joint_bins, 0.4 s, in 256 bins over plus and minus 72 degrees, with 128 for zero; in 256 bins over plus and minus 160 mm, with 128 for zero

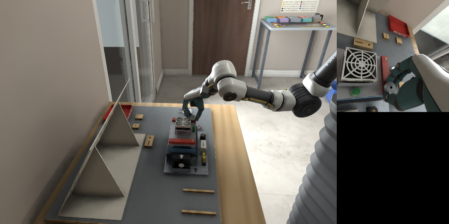R joints 11 15 101 -11 -86 45, 466 -383 952, -1 0 -100, 69 -72 0, 15, tips 17 31 124, 24 62 125, 6 61 125, -10 40 62, -21 39 56. Torso joints 454. Base. Camera 703 396 1466, -15 -84 -52, -98 19 -2

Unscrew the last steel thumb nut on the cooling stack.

118 160 134 198 152 68 1 127 128 128 128 128 128 128 128 128 128 128 126 128 128 126 128 128 128 128
